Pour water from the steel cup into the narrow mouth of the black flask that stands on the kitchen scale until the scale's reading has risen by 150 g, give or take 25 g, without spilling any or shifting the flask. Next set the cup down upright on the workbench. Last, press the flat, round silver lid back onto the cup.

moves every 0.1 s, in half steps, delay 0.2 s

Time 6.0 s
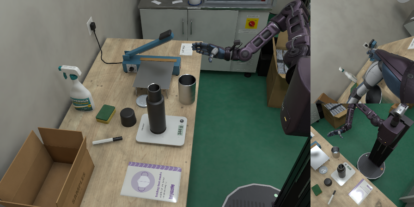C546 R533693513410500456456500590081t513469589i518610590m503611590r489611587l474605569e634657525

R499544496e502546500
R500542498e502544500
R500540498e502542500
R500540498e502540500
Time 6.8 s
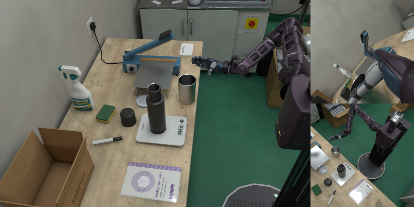C546 R533711513410500456456500590081t513469589i518610590m503611590r489611587l474605569e634676524

hold
hold
hold
R495510497t500501501i500496503m500496503r500497503l501498503
R490522494t500504504i500494504m500495504r500495504l501497504
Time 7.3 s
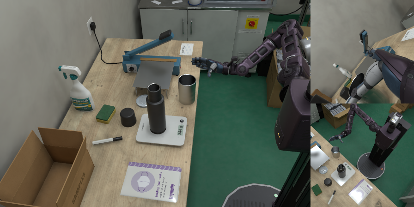C546 R533711513410500456456500590081t513469589i518610590m503611590r489611587l474605569e635676524

R486540493i500494504m500496504
R481556490t500504503i500496504m500496504r500495504l502496505
R475566487i500497503m500496504r500496504l502496504
R467568483t500502502i500497503m500496503r500496503
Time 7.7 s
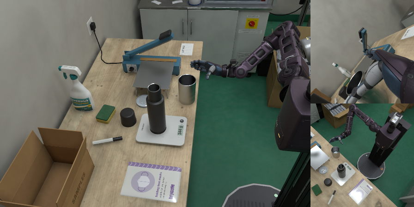C546 R531717512410500456456500590081t513472593i518605594m503606595r489606591l475603573e629681526

R460554478t500499500i500498501m500499500
R456538477t500506503i500494503m500497501
R456526477t500501500i500499500m500499500
R461514480t500505503i500497502m500498501
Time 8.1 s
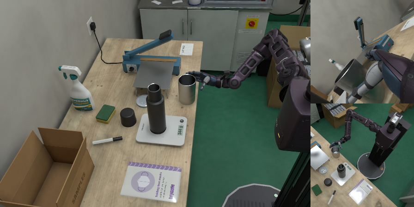C546 R523730508410500456456500590081t513474594i517601597m503602597r489602595l476599577e617692526

R470506484t500514506i500492503m500496501
R481504490t501517508i500490504m500495502r500495504l500495504
Rt500509504i500495502m500498501
R497500497t500490495i500509496m500504499r500501499l500501499
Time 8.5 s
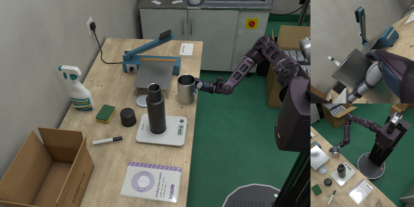C546 R516733505410500456456500590081t513483599i517594600m503599599r489602595l476599577e612696526

Rt499484493l500503498
Rt499488494
R500498498t500497498l500501499
R490498502t500501500
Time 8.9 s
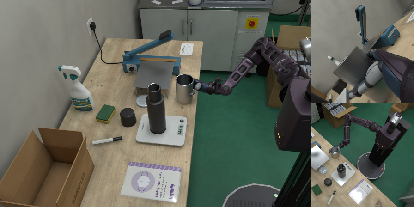C546 R515734504410500456456500590081t513477597i517600597m503601598r489601595l476598578e611697526

R482498504t500503502i500496503m500495503r500496503l500495504
R488498501t500505503l500495504
Rt500502501i500495503m500495503r500496503l500492506
Rt500499499i500494503m500496503r500495503l500492505
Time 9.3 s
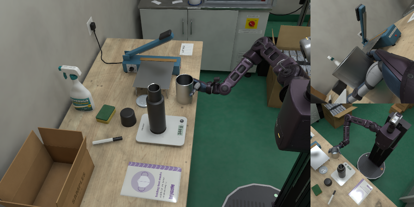C546 R513733505410500456456500590081t512477596i517599598m503599599r489600596l477594581e610697525

Ri500495503m500496503r500495503
Rt500498499i500496503m500495503r500495503l500497502
Ri500496503m500494503r500495503l499500500
Ri500494503m500494502r500495502
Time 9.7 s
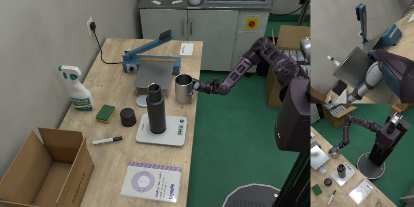C546 R513733505410500456456500590081t512478596i517593602m503594603r490594600l477585587e610697525

Ri500494503m500495501r500495501l500496502
Ri500497501m500495500r500495500l501500500
Ri500501500m500496500r500495500l500501499
Rm500496500r500495500
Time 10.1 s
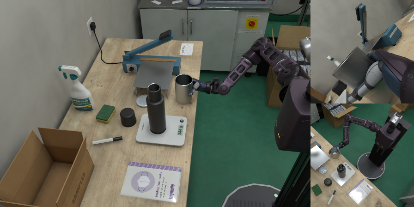C546 R513733505410500456456500590081t512477596i517587605m503586606r490587602l477582589e610697525

Rm500495500r500495500
Rt500499499r500495500
Rt500499499m500495500r500495500
Rt500498499m500495500r500495500
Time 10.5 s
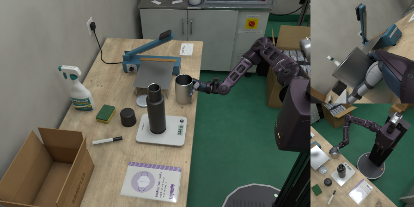C546 R513733505410500456456500590081t512475595i517589604m503581605r490581602l477583589e610697525

Rt500504502i500497501m500499500r500499500l500499501
Rt501517508i500489503m500496500r500499500l500498501
Rt502531512i500482504m500492500l500498501
Rt502533511i500480503m500489499r500495500
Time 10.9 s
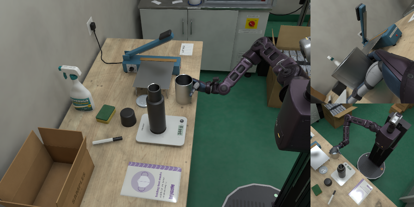C546 R513733505410500456456500590081t512475595i517586605m503580606r490580602l477581589e610697525

Rt501529508i499481503m500487499r500492500l500498501
Rt500525505m500486498r500490500
Rt501525504i499484501m500485498l500498501
Rt500533504i500475497m500477496r501490500l500498501
